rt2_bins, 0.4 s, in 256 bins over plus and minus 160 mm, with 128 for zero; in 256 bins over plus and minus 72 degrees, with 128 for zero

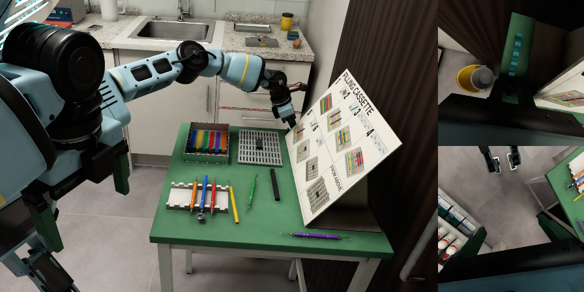R 365 9 294, 0 0 -100, 0 100 0, 110. L 435 847 16, 46 21 -86, 43 -90 1, 26. Base. Camera 660 -203 629, -37 74 -56, 88 48 5

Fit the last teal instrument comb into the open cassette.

0 128 128 128 128 128 128 0 128 128 127 128 128 128 194 128 128 128
